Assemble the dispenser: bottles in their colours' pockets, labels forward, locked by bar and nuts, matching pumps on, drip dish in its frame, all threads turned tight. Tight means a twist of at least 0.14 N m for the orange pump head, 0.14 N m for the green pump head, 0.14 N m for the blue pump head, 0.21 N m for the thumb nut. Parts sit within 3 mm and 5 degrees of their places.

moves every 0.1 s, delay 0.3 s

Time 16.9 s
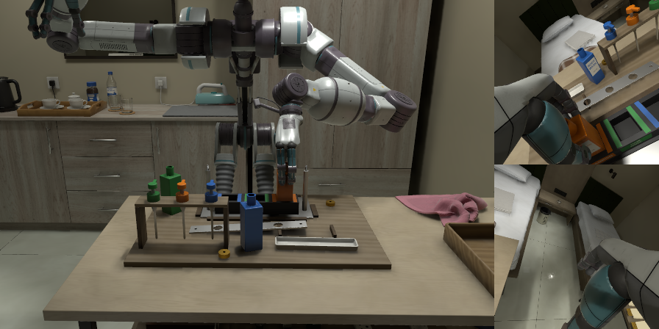C519 R369506570501600500457501410119t521486652i530630654m506630655e325508677 L527602537501600499500501600052t522479653i529407655m506407655e628572616

L499448499t500508500i500492500m500492500
L499437499t500505500e495475477
L499431500500500499500e493470474
L499432497500499499500e490470472
L493439486501497500500e480473467
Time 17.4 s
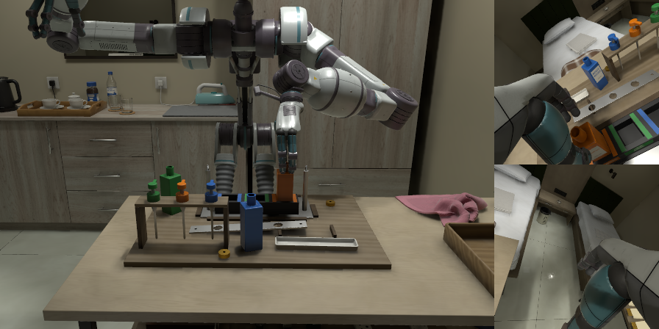C519 R369506570501600500457501410119t521486652i530630654m506630655e325508677 L527586537500600499500501600065t521485653i530399655m506399655e627566610

L487450471501495500500
L479476455500493500500
L474505445500491500500
L473526442500490500500
L475533443499491500500e462506480
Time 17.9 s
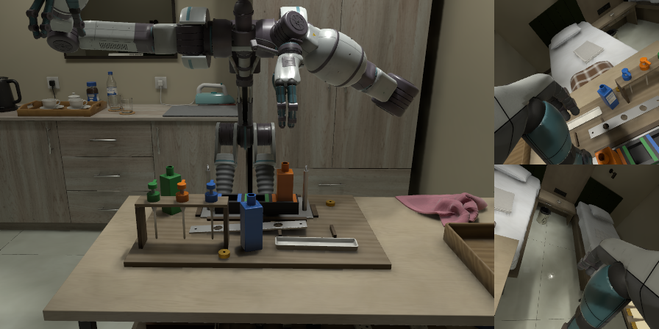C519 R369505570500600500457500410119t521486652i530630654m506630655e325508677 L524555529500600499496501600067t521486654i530398655m506398655e616553593

L476538446499491500500e464506483
L477540448498491500500
L478544451498492500500
L480547456498493500500
L486545469498495500500
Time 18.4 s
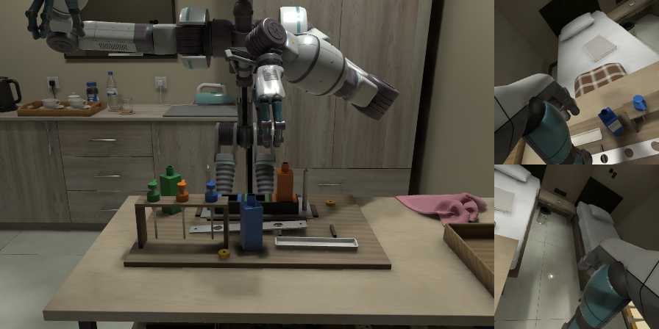C519 R369506570500600500457501410119t521486652i530630654m506630655e325508677 L511569501500600502479498598067t521486654i530398655m506398655e595556583

L493538484498497500500e488512502
L499523495
L501509499
hold
hold
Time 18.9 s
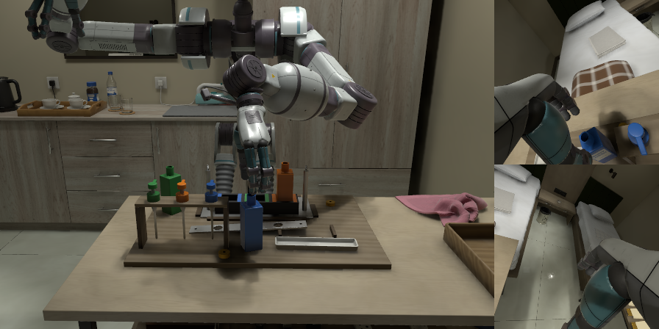C519 R368506569501600501457501410119t521486652i530630654m506630655e325508677 L503589484501600501470499595067t521486654i530398655m506398655e583561581

hold
hold
hold
L501501500
hold
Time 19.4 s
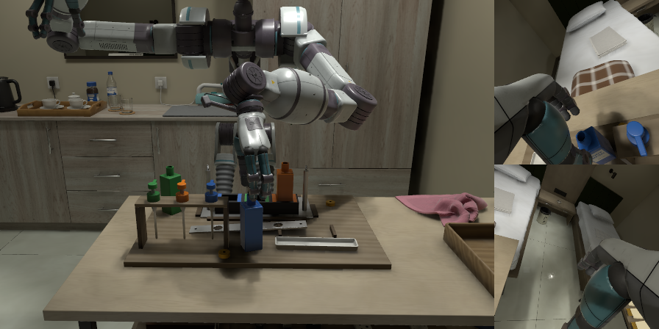C519 R369506570501600500457501410119t521486652i530630654m506630655e325508677 L503590484500600500470500595067t521486654i530398655m506398655e584562581

hold
hold
L500510500t500497500i500501500m500502500
L500520501t500494500i500504500m500505500
L500527501m500505500
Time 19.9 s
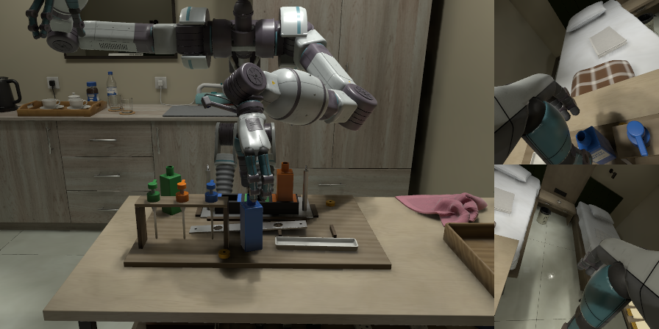C519 R369506570501600500457501410119t521486652i530630654m506630655e325508677 L503590484500600500470500595067t521486654i530398655m506398655e584562581

L500525500t500495500i500505500m500505500
L500524500t500496500i500505500m500505500
L500522501t500496500i500506500m500505500e502507504
L500512500t500496500i500506500m500505500
L501505500t500496500i500506500m500505500
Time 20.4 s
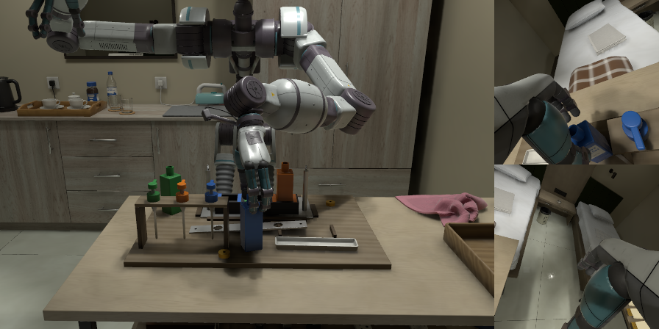C519 R369506570501600500457501410119t521486652i530630654m506630655e325508677 L504601485500600500470500595056t521480654i529403655m506404655e583568584

Lt500496500i500506500m500505500
Lt500496500i500506500m500505500
Lt500500499i500507500m500505500
Lt500496499i500504499m500501499
Lt501487498i500507498m500503499
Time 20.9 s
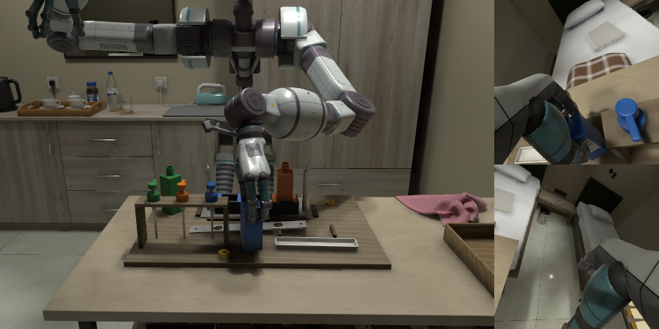C519 R369506570501600500457501410119t521486652i530630654m506630655e325508677 L504605485500600500470500595043t521475654i529412655m506411655e584568584

Lt502477496i500510497m500504498
Lt502476495i500513497m500506498
Lt502477495i500515496m500507498
Lm500508498
hold
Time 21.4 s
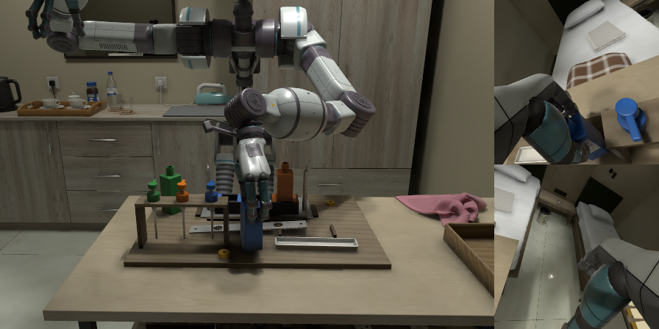C519 R369506570501600500457501410119t521486652i530630654m506630655e325508677 L504606484500600500470500595040t521473653i530414655m506413654e584569584

hold
hold
L500499500
hold
hold
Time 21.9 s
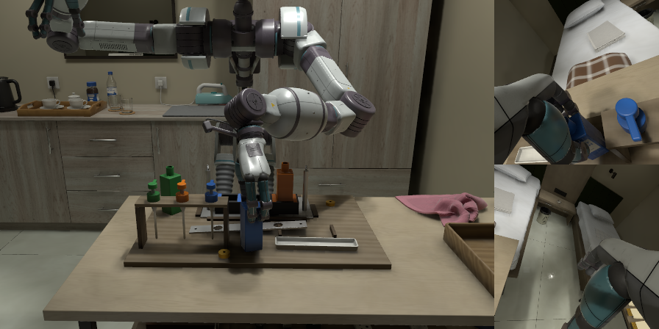C519 R369506570501600500457501410119t521486652i530630654m506630655e325508677 L504606484500600500470500595039t522473653i530414655m505413654e584569584

L500499501
hold
hold
L499487504500501500500
L496475511500502500500
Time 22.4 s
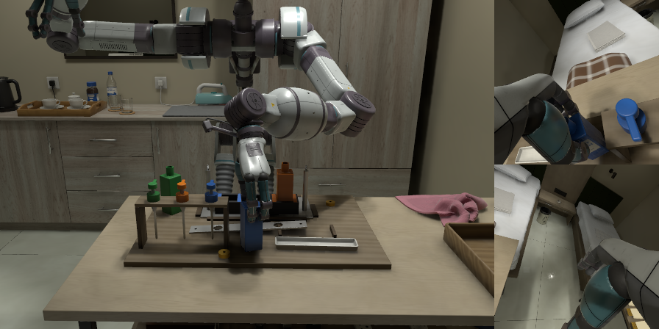C519 R369506570501600500457501410119t521486652i530630654m506630655e325508677 L504605485500600500470500595039t522473653i530414655m505413654e584568584

L491469528500505500500
L485475546500508500500e515499505
L482479557501509499500e516502507
L482482560501509499500e513503507
L482484560501510500500e510504507
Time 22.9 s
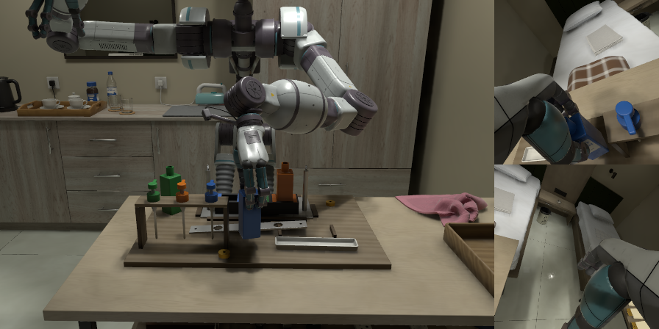C519 R369506570501600500457501410119t521486652i530630654m506630655e325508677 L501596492500600499475501597039t522473653i530414655m505413654e588567585

L481486560501510500500e508504506
L482491560502510499500e505506505
L482499557502509499500e502509506
L487510541502507500500e502511507
L492518524501504500500
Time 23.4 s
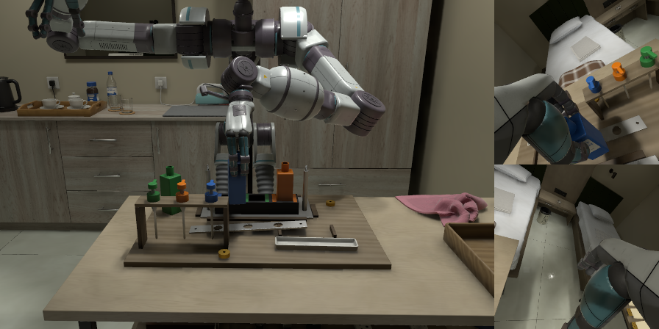C519 R369506570501600500457501410119t521486652i530630654m506630655e325508677 L491587526501600498493502600039t522473653i530414655m505413654e594569589

L497516510
L499506502
hold
L500501500501500500500
hold
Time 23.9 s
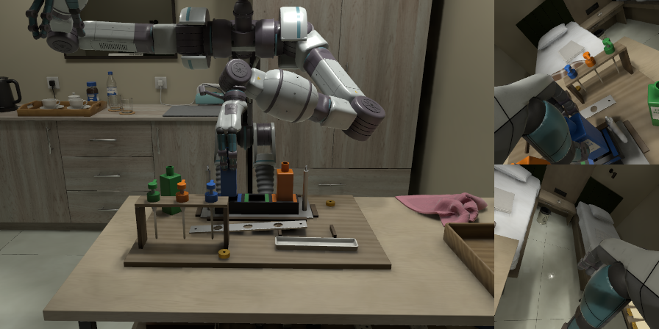C519 R369506570501600500457501410119t521486652i530630654m506630655e325508677 L488592538501600499500501600039t522473653i530414655m505413654e594574592

L500502500501501500500
L500504500
L501506500
L500506500
L500506500
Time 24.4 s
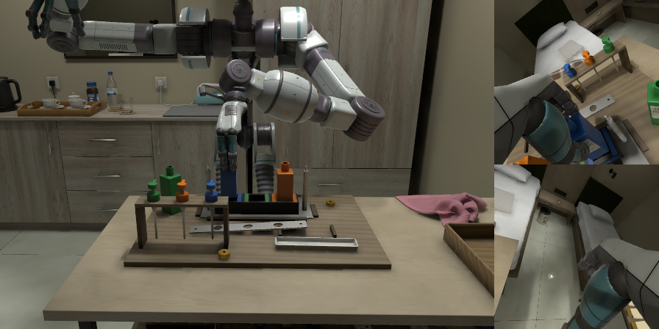C519 R369506570501600500457501410119t521486652i530630654m506630655e325508677 L487593538501600500501500600039t522473653i530414655m505413654e594574592

L500506500
L500506500
L500506500
L500506500
L500506501
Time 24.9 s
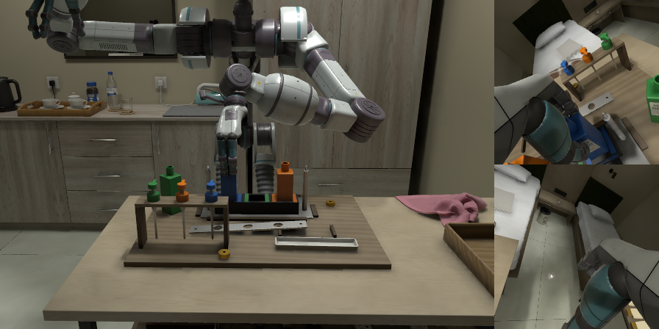C519 R369506570501600500457501410119t521486652i530630654m506630655e325508677 L488597538501600500501500600039t522473653i530414655m505413654e595576593

L500506501
L500506500
L500506500
L500506500
L500506500
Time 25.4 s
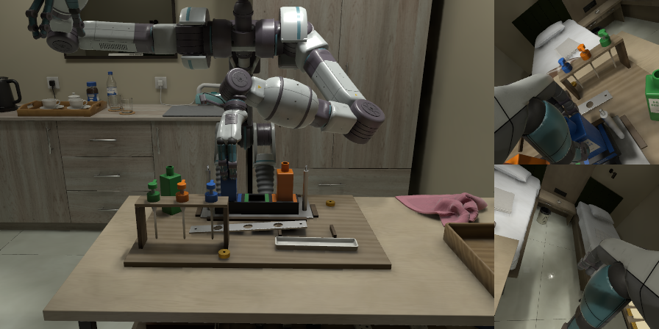C519 R369506570501600500457501410119t521486652i530630654m506630655e325508677 L488599538501600500501500600039t522473653i530414655m505413654e595577594

L500506500
L500506500
L500505500e502499500
hold
L501504500
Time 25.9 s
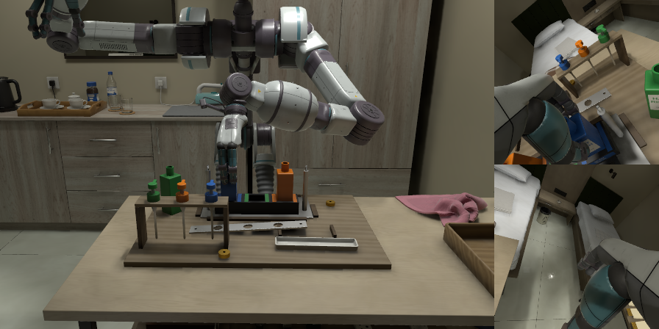C519 R369506570501600500457501410119t521486652i530630654m506630655e325508677 L487603538501600500501500600039t522473653i530414655m505413654e595578595

L500500500
L500500500
hold
hold
hold
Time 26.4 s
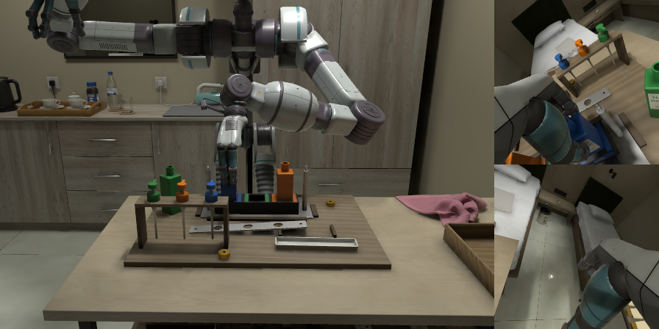C519 R369506570501600500457501410119t521486652i530630654m506630655e325508677 L487603538501600500501500600039t521474653i530414655m505413654e596578595

hold
Lt500486497i500509498m501504498
L500499500t500498500i500502500m500501500
Lt500501500i500499500m500499500
hold
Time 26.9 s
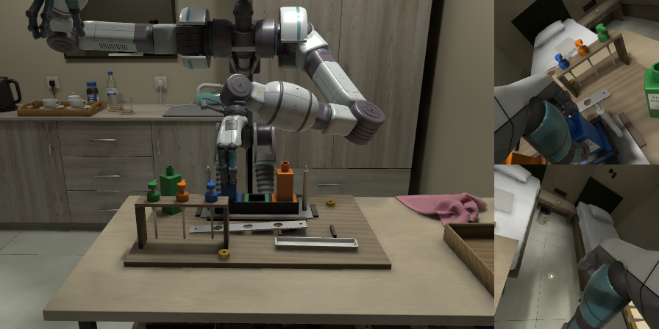C519 R369506570501600500457501410119t521486652i530630654m506630655e325508677 L488603538501600500501500600039t522474653i530414655m505413654e596578595

Lt500500499i500499500m500499500
Lt500501500i500499500m500499500
Lt500504500i500496500m500496500
Li500493500m500495500
Lt500502500i500495500
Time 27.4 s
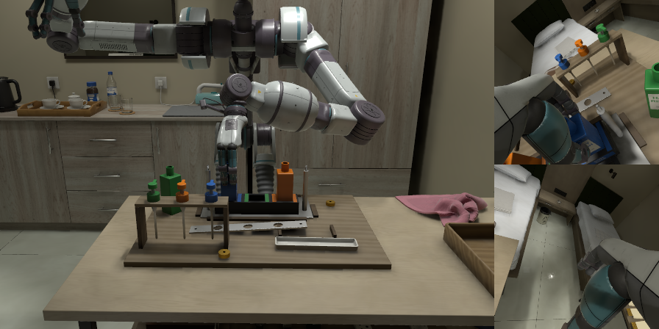C519 R369506570501600500457501410119t521486652i530630654m506630655e325508677 L488603538501600500501500600044t521476653i530412655m506412655e596578595

Lt500499500i500498500
L500498500t500499500i500499500m500499500
L500484500t500503500i500496500m500496500
L500466500t500507500i500493500m500492500
L500447500t500508500i500493500m500492500
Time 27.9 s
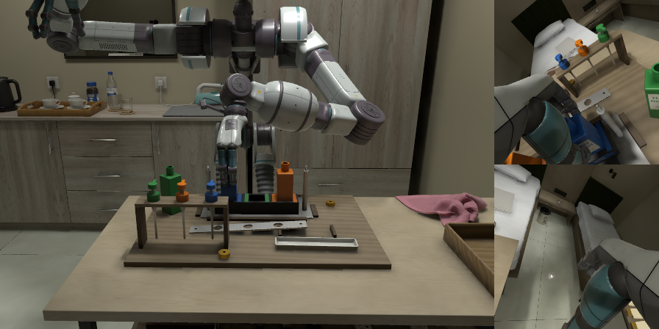C519 R369506570501600500457501410119t521486652i530630654m506630655e325508677 L488602538501600500501500600051t521478653i530406655m505406655e596578595

L500437501e491472479
L499430500e489466476
L497430499500501499500e486464475
L489433500500506499500e481466476
L477439500500511500500e478463476
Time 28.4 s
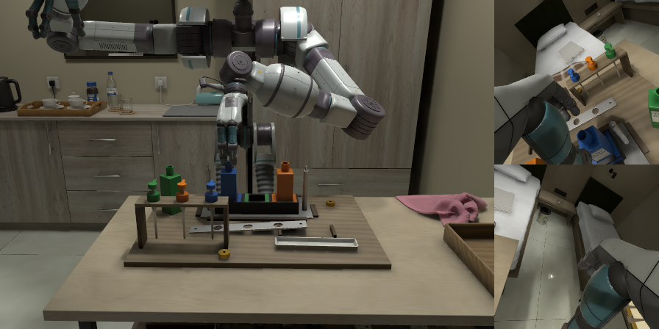C519 R369506570501600500457501410119t521486652i530630654m506630655e325508677 L488580538501600500501500600067t521486653i530399655m505398655e592567586

L457459500500521500500e484453477
L442483500501529500500e486454480
L437507500501532501500e481478488
L438525499501531502500e476505495
L447542499500527502500e474530503
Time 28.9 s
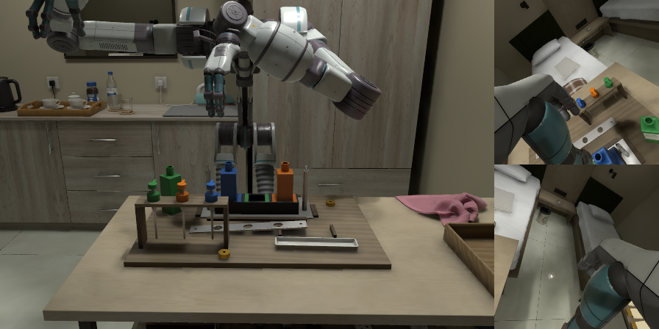C519 R369505570500600500457501410119t521486652i530630654m506630655e325508677 L475551538502600499522500597068t521486653i530398655m505398655e583545575

L457554499500522502500
L473564500500514502500
L486565500499507502500
L496558501499503502500
L500544501
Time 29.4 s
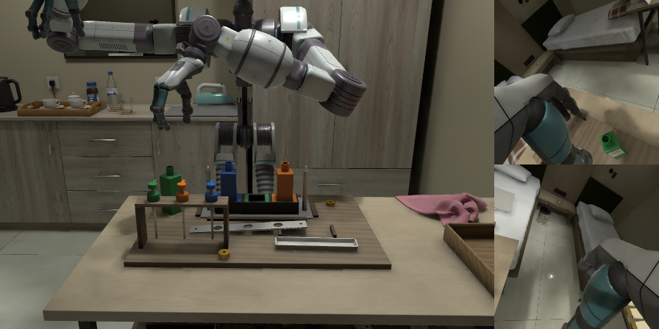C519 R368506570501600501457501410119t521486652i530630654m506630655e325508677 L448568538502600500564499577068t521486653i530398655m505398655e571555575

L501525501500500501500
hold
L500502500
hold
L500501500
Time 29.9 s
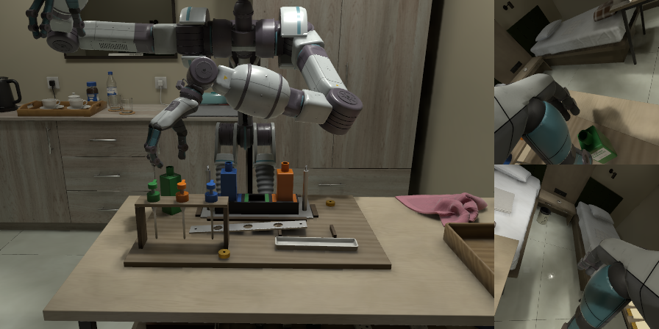C519 R369506570501600500457501410119t521486652i530630654m506630655e325508677 L446590538500600500568500574068t521486653i530398655m505398655e573566580

hold
hold
L500501500
hold
hold
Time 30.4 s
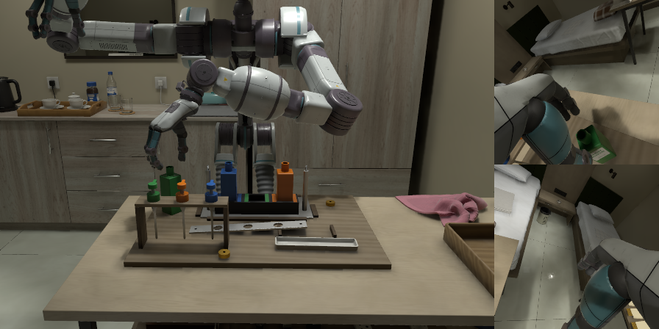C519 R369506570501600500457501410119t521486652i530630654m506630655e325508677 L446590538500600500567500574068t521486653i530398655m505398655e573566580

hold
L500510500t500496500i500502500m500502500e501502501
L499520501500499500500t500493500i500505500m500505500e501507503
L499526501t500493500e501511506
L499525500500499500500t500495500i500505500m500505500
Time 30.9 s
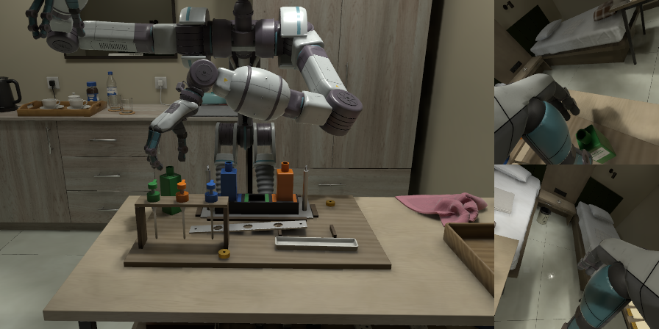C519 R369506570501600500457501410119t521486652i530630654m506630655e325508677 L446591538500600500567500574068t521486653i530398655m505398655e573567580

L500525500t500496500i500505500m500505500
L501523500t500497500i500505500m500505500
L500513500t500497500i500506500m500505500
Lt500496500i500506500m500505500
Lt500496500i500506500m500505500
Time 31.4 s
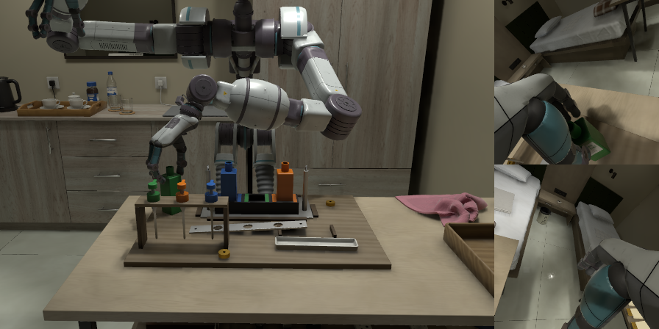C519 R369506570501600500457501410119t521486652i530630654m506630655e325508677 L445603538500600500566500575052t521478653i530406655m505405655e574572584

Lt500496500i500506500m500505500
Lt500501500i500501500m500505500
Lt500498499i500502499m500501499
Lt501490498i500507498m500502499
Lt501481496i500511497m500504498
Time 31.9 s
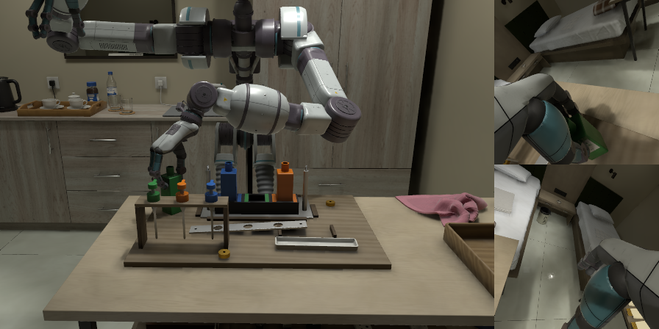C519 R369506570501600500457501410119t521486652i530630654m506630655e325508677 L445605538500600500566500575042t521475654i530413655m506412655e574573584

Lt502477495i500514497m501506498
Lm501507498
Li500515497
Lm500507498
hold
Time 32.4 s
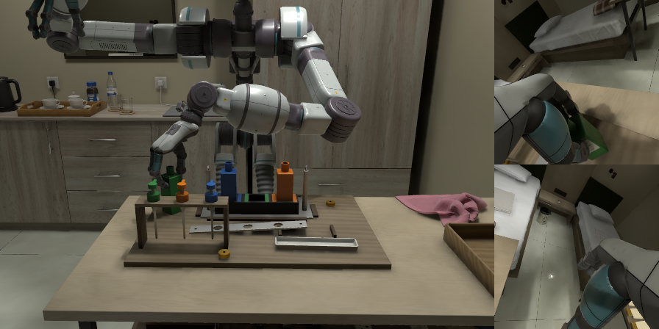C519 R369506570501600500457501410119t521486652i530630654m506630655e325508677 L445606538500600500566500575040t521473653i530414654m506413654e574573584

hold
hold
hold
hold
L500483500
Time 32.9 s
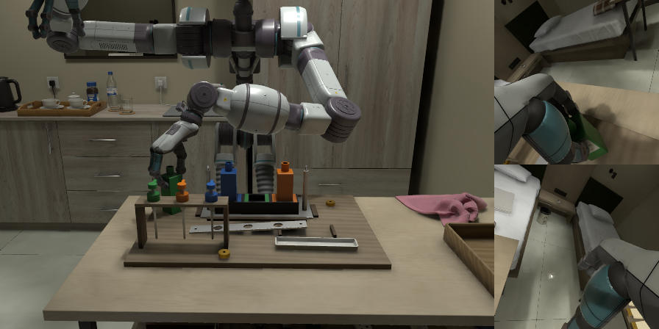C519 R369506570501600500457501410119t521486652i530630654m506630655e325508677 L445605538500600500566500575039t521474653i531414655m506413654e574573584

L500464500
L500445500e497472484
L501438500e496467483
L507432499500497500500e499466484
L516434500500494500500e504468487
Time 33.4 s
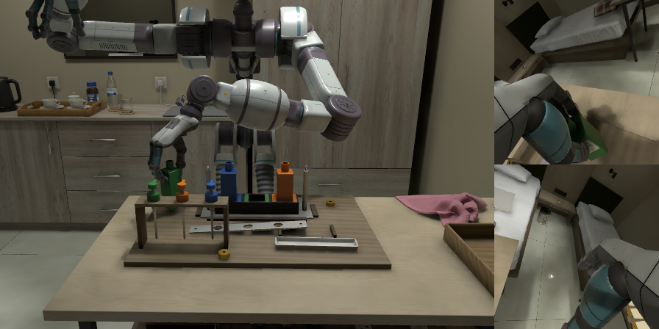C519 R369506570501600500457501410119t521486652i530630654m506630655e325508677 L445596538500600500566500575039t521474653i531414655m506413654e573567581

L533444500500489500500e516473492
L547452499500485500500
L558465499501481500500
L564475499501478500500
L568485499500477499500e543493512
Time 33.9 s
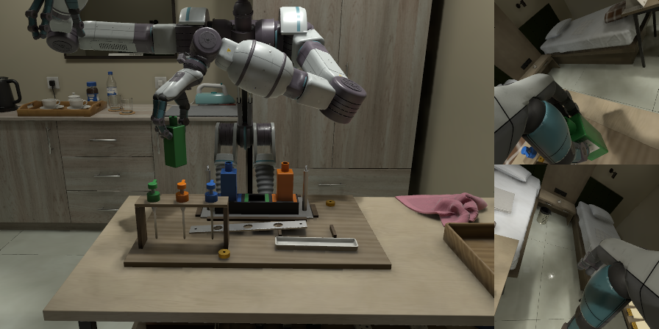C519 R368506570501600500457501410119t521486652i530630654m506630655e325508677 L455564538500600499558501582039t521474653i531414655m506413654e579553576

L569493499500476499500e545495516
L568505499500477499500e545501521
L564517499501478499500e543509525
L551538499501482499500e537518527
L535554499500488499500e529525528
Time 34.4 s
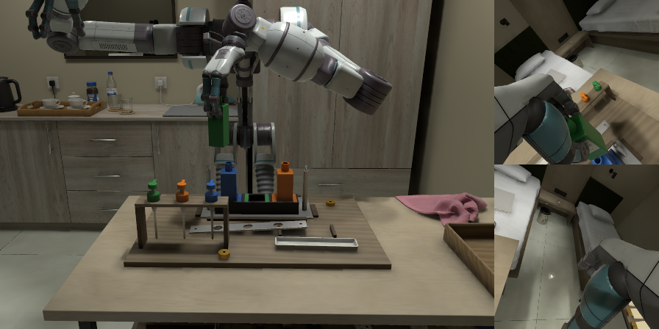C519 R369506570501600500457501410119t521486652i530630654m506630655e325508678 L491555538499600498518502598039t521474653i531414655m506413654e600550583

L518566500500494499500e520530526
L506566500e512529522
L501556500e506524517
L500541501t503479495i499514496e504517513
L500522501
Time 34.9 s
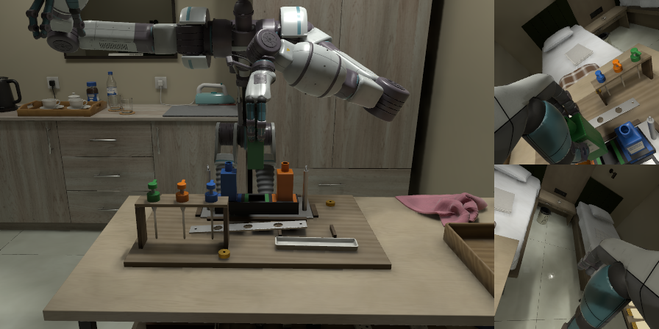C519 R369506570501600500457501410119t521486652i530630654m506630655e325508677 L507578537499600499500501600039t521474653i531414655m506413654e614563596

hold
hold
hold
hold
L500502499
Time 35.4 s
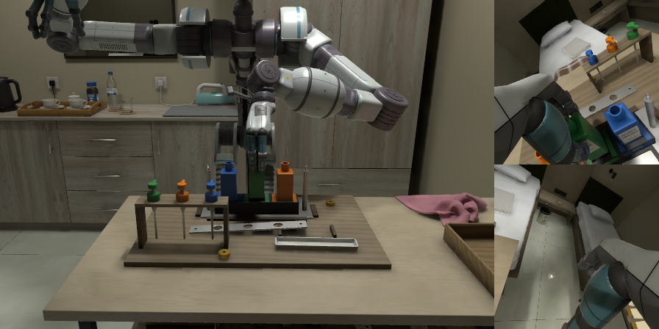C519 R369505570501600500457501410119t521486652i530630654m506630655e325508677 L507593537499600499500501600039t522473653i530414655m506413654e615567600

L501504499500501500500
L501506500
L501506500
L500506500
L500505500
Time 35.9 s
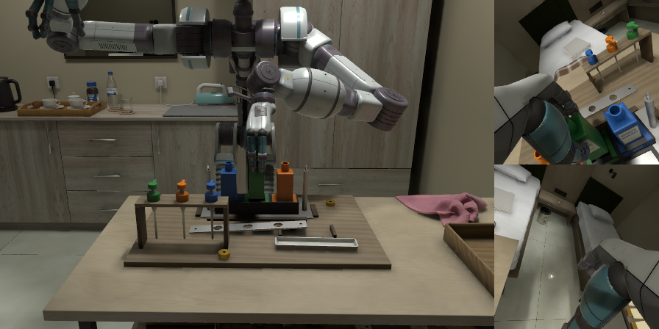C519 R369506570501600500457501410119t521486652i530630654m506630655e325508677 L507594537499600499500501600039t522473653i530414655m506413654e615568600

L500506500
L500506500
L500506500
L500506500
L500506500
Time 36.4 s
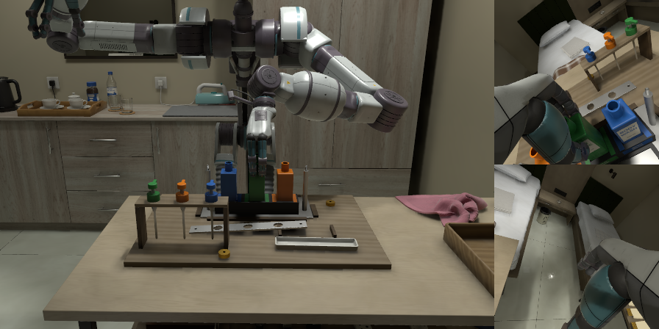C519 R369506570501600500457501410119t521486652i530630654m506630655e325508677 L508597537499600499501501600039t522473653i530414655m506413654e616569602

L500506500
L500506500
L500506500
L500506500
L500506500
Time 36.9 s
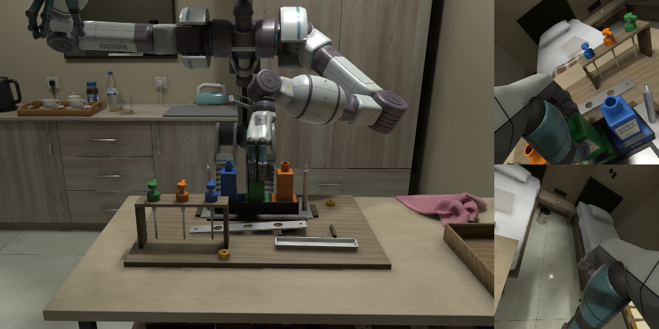C519 R369506570501600500457501410119t521486652i530630654m506630655e325508677 L508600537499600499501501600039t522473653i530414655m506413654e616571603

L500506500
L500505500
hold
hold
L500500500
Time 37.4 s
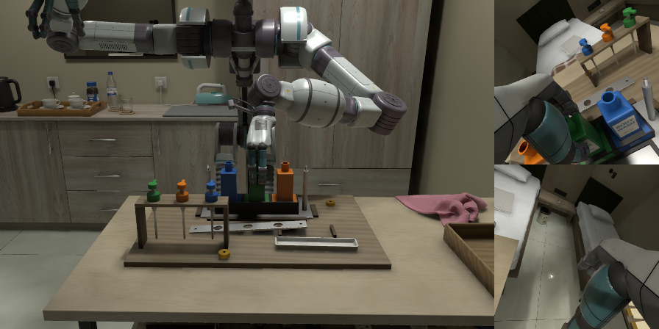C519 R369506570501600500457501410119t521486652i530630654m506630655e325508677 L508603537499600499500501600039t522473653i530414655m506413654e616572603

hold
hold
hold
hold
hold
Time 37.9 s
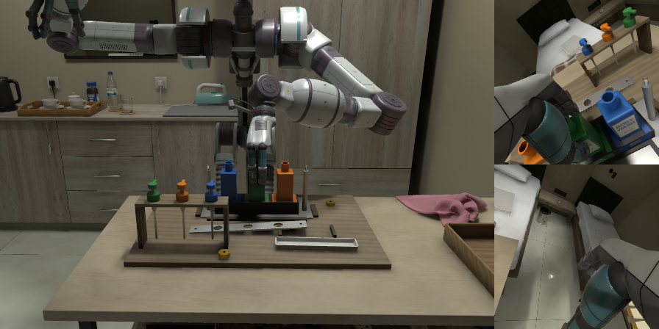C519 R369506570501600500457501410119t521486652i530630654m506630655e325508677 L508603537499600499500501600039t522473653i530414655m506413654e616572603

Lt501486498i500510498m500504499
L500500500t500497500i500502500m500501500
Lt500501500i500499500m500499500
L500500500
Lt500500499i500499500m500499500
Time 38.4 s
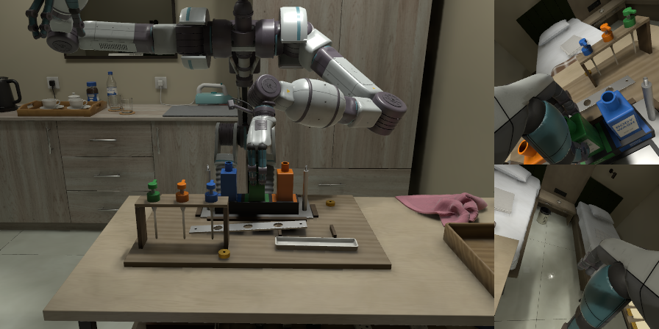C519 R369506570501600500457501410119t521486652i530630654m506630655e325508677 L508603537499600499500501600040t522474653i530414655m506413654e616572603

Lt500501500i500499500m500499500
Lt500503500i500496500m500496500
Lt500505501i500493500m500494500
Lt500504500i500494500
Lt500501500i500497500
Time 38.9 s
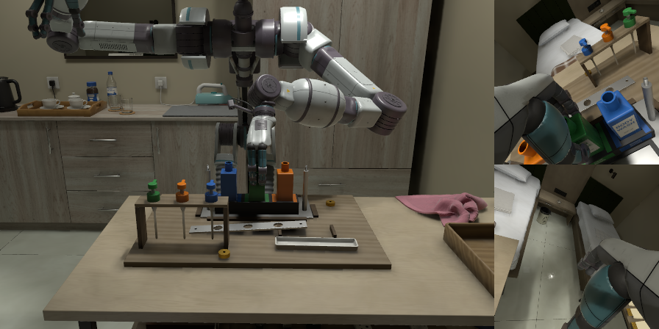C519 R369506570501600500457501410119t521486652i530630654m506630655e325508677 L508603537499600499500501600044t522476653i530411655m506411654e616572603

L500497500t500498500i500501500m500501500
L500483500t500493500i500504500
L499467497500500499500t500498500i500502500
L496453487t500497500i500503500m500501500e490479479
L493454474500501498500t500501500i500499500e484475474
